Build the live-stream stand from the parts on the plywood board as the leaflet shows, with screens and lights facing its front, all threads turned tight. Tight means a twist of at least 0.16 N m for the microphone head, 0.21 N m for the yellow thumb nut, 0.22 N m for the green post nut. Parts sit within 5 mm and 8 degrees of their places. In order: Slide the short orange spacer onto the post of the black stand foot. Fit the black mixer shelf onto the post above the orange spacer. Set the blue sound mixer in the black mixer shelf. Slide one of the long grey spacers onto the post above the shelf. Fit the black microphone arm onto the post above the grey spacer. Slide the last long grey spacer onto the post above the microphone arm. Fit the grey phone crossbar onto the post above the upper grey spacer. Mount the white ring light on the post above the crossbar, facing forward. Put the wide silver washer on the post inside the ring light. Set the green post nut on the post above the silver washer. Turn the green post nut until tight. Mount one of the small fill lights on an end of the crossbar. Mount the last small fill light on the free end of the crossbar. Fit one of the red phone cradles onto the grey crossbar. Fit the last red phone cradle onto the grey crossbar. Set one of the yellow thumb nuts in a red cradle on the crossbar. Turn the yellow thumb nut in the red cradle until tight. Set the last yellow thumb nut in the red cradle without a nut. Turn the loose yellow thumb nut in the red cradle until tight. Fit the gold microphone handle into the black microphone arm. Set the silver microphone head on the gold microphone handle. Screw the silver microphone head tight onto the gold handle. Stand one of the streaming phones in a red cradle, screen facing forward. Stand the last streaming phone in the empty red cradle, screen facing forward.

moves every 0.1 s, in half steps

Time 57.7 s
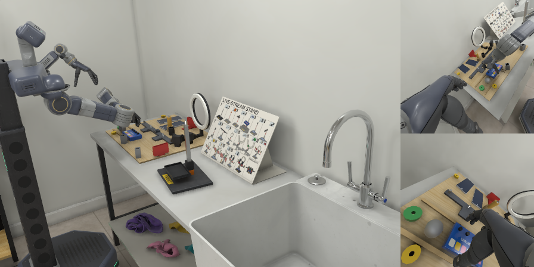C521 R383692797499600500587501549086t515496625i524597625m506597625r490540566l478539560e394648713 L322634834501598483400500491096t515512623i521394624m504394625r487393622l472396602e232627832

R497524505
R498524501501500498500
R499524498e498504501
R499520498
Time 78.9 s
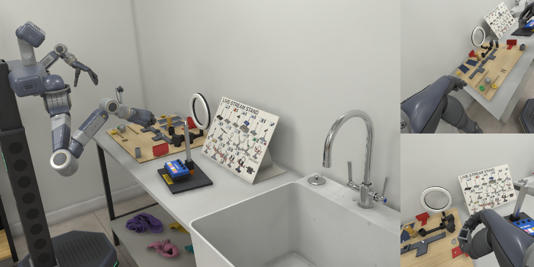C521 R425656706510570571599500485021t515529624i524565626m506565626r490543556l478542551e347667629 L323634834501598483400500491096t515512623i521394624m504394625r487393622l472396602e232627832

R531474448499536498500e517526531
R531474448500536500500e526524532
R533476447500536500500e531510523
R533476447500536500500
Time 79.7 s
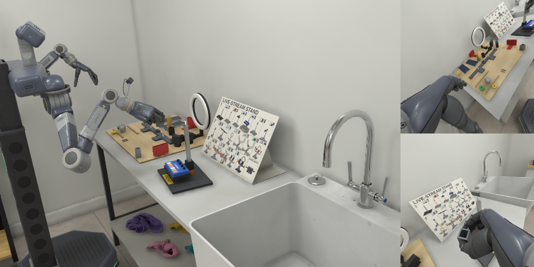C521 R442644682546570554576500435021t515529624i524565626m506565626r490543556l478542551e359666633 L323634834501598483400500491096t515512623i521394624m504394625r488393622l472396602e232627832

R540468441499536498500e533462485
R543468436500536500500e537460490
R546466433500536500500e537460492
R549464428500536500500e535450484
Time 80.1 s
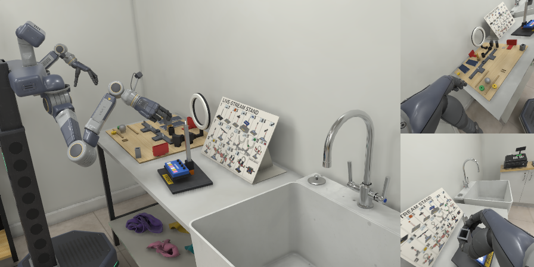C521 R452637668559570540556500417021t515529624i524565626m506565626r490543556l478542551e367657630 L323634834501598483400500491096t515512623i521394624m504394625r487393622l472396602e232627832

R549464428499532498500e531446485
R546468433499526498500e526456491
R537472446500520500500
R524480460500514500500
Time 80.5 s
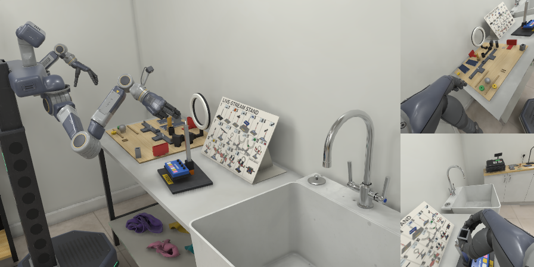C521 R463631653566570527538500407021t515529624i524565626m506565626r490543556l478542551e373648628 L323634833501598483400500491096t515512623i521394624m504394625r488393622l472396602e232627832

R514488477499508498500
R506494490499504498500t502514496i498491497m500492497
hold
hold
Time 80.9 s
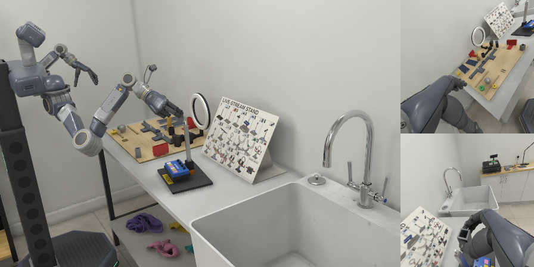C521 R465629650568570524534500406021t515528624i523564625m506564625r490543556l478542551e374646628 L323634834501598483400500491096t515512623i521394624m504394625r487393622l472396602e232627832

hold
hold
hold
R496500499
hold
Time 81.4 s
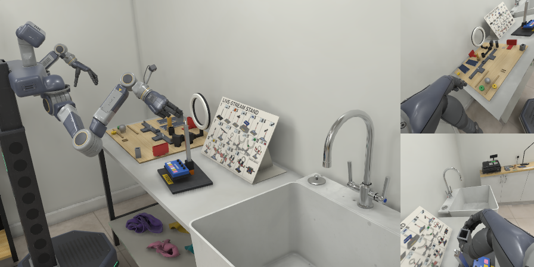C521 R465629650568570524534499406021t516528624i523564625m507564625r490543556l478542551e374647628 L323634834501598483400500491096t515512623i521394624m504394625r487393622l472396602e232627832

R496498501
hold
hold
R504498505
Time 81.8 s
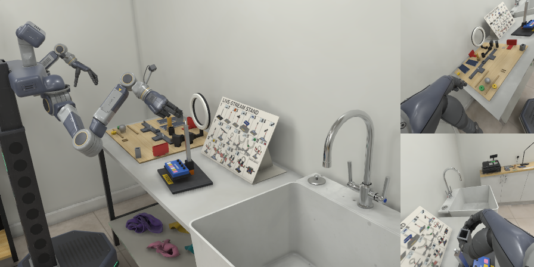C521 R465629650568570524534499406021t516528624i523564625m507564625r490543556l478542551e374647628 L323634834501598483400500491096t515512623i521394624m504394625r488393622l472396602e232627832

R510500512498500501500
R513500517499498502500
R514500519
R512500520499498502500
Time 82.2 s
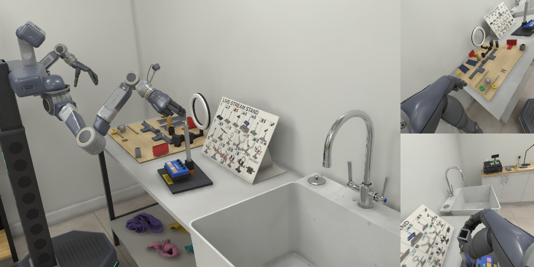C521 R468629654566571524535499406021t516528624i523564625m507564625r490543556l478542551e377645630 L323634834501598483400500491096t515512623i521394624m504394625r487393622l472396602e232627832

R511502518e512488505
R510502514
R507504511
R504504505
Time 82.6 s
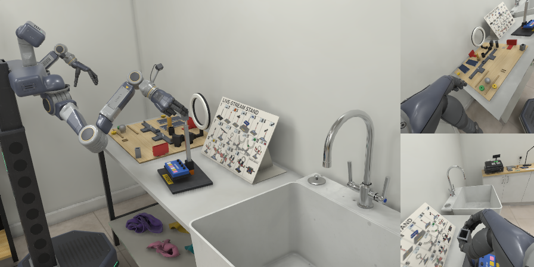C521 R471631657566571524536499407021t516528624i523564625m507564625r490543556l478542551e380644631 L323634834501598483400500491096t515512623i521394624m504394625r487393622l472396602e232627832

R501504502
R498506501
R498510499
R497512497
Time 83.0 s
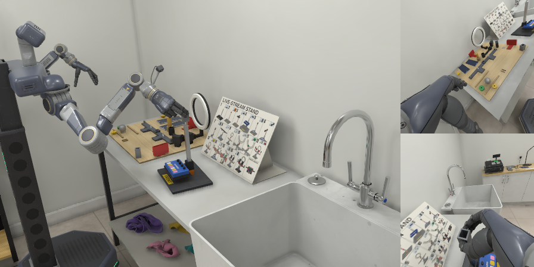C521 R471632657566571524535499407021t516528624i523564625m507564625r490543556l478542551e379645632 L323634834501598483400500491096t515512623i521394624m504394625r487393622l472396602e232627832

R498510499
R498510501
R498510501
R498510499t501515496i499493498
